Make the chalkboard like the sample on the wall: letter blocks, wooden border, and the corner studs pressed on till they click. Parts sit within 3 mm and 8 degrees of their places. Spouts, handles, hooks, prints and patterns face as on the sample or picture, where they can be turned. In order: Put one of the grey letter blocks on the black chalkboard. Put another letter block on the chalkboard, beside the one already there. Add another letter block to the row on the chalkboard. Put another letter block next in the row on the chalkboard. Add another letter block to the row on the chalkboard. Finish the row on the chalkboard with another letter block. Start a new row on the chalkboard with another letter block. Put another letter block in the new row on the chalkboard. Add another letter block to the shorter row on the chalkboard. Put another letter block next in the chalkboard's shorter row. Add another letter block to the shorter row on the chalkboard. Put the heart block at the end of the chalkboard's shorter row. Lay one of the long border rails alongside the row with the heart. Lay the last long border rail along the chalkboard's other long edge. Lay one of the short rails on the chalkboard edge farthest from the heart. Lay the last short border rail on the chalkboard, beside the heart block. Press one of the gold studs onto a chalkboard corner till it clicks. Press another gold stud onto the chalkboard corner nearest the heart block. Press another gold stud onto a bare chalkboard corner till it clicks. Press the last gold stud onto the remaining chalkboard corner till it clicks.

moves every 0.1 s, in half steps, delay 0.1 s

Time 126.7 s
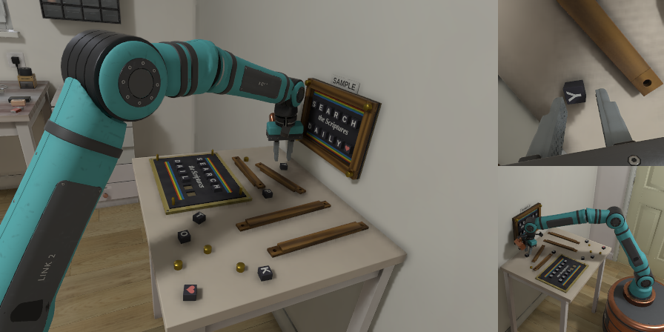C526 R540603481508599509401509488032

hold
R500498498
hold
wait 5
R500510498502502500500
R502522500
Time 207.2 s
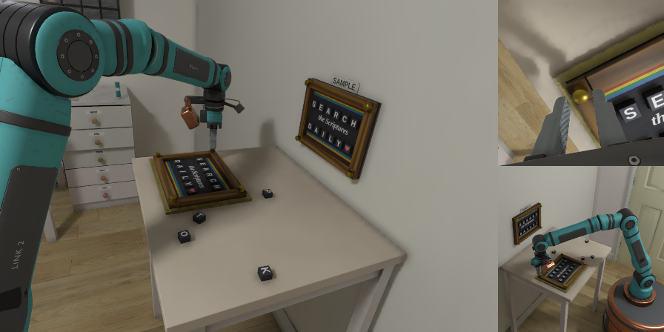C526 R479598491500600500515500401026

R488374448500500500540
R488394450500500500523
R491416456
R494448473
hold
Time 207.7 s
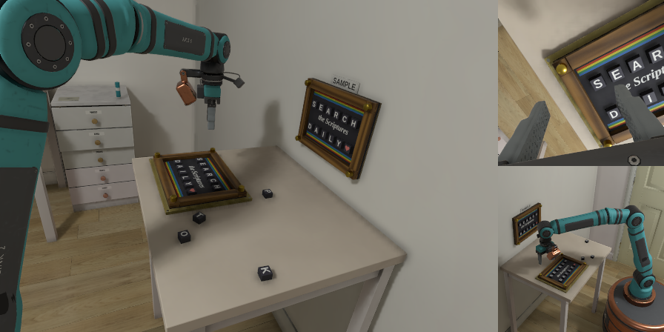C526 R477577483500600500515500401070

hold
hold
R499496496
hold
hold
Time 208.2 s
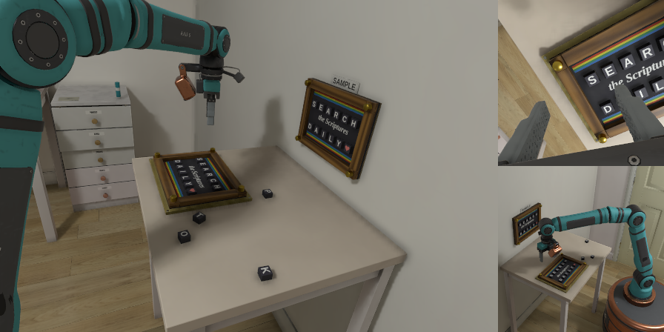C526 R477574481500600500515500401070

hold
hold
hold
hold
hold
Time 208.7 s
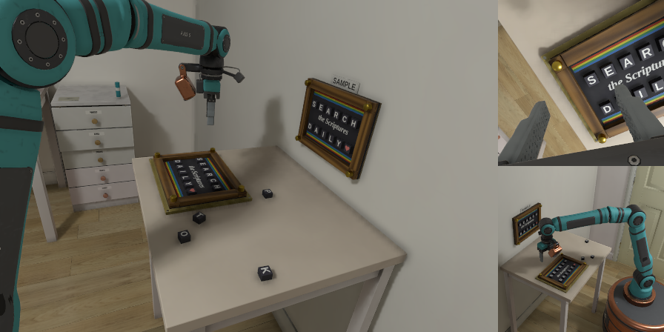C526 R477574481500600500515500401070

done
